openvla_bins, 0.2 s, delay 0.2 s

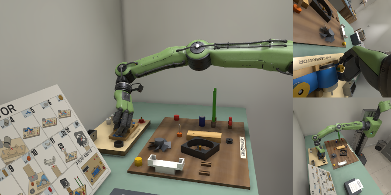R -102 116 985, -37 93 9, 36 24 -90, 33, tips 15 23 125, 24 71 125, 6 70 125, -10 40 66. Base. Camera 428, -3 -96 -27

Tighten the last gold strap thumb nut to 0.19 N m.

128 128 128 128 128 128 55 128 130 128 128 126 128 128 126 128 128 128 128 128 128 128
